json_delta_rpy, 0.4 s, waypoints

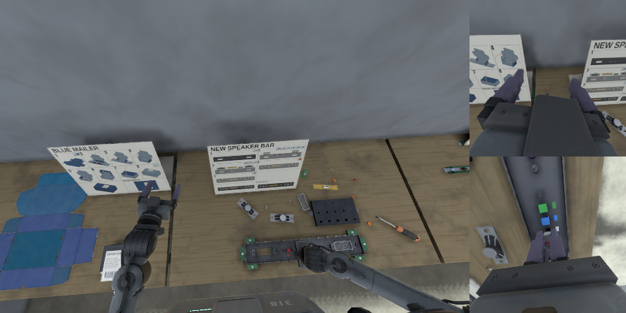R 85 -282 47, 0 0 -100, -100 -1 0, 15. L 371 252 312, 89 -6 -46, -15 -98 -15, 94. Base. Head -4 68. Camera 217 -4 946, 38 -3 -93, -7 -100 0

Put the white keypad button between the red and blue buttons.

{"right": {"position": {"x": -0.3, "y": 1.3, "z": -14.0}, "rotation": {"roll": 0.0, "pitch": 0.1, "yaw": -0.6}, "grip": 0.12}, "left": {"position": {"x": 0.0, "y": 0.1, "z": 0.0}}, "base": {"forward": 0.1, "left": 0.0, "turn_left": 0.0}}
